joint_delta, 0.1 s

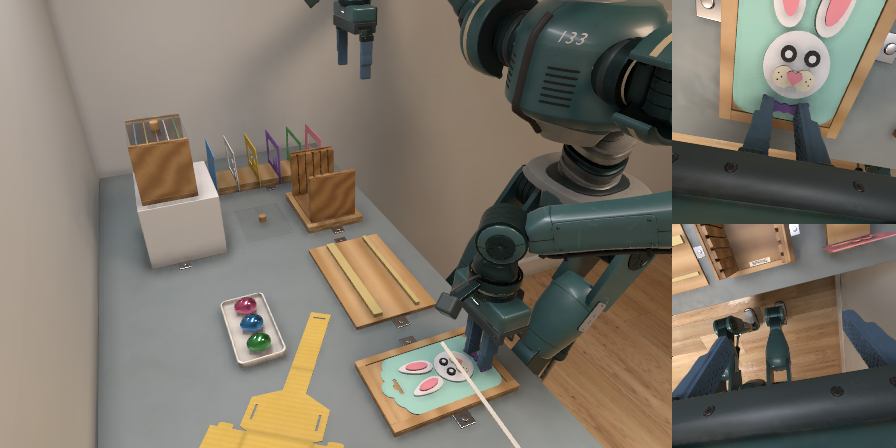R joints -28 133 44 111 -53 83 -135, 389 -245 304, 0 0 -100, 0 -100 0, 110. L joints 89 63 -109 106 -97 70 -136, 425 318 26, 1 0 -100, 0 -100 0, 21. Torso joints 371. Base. Camera 803 724 575, -30 -79 -53, -93 36 -1

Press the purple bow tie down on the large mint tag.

R500500500499500500500500 L508504506505506511499500 B500500500
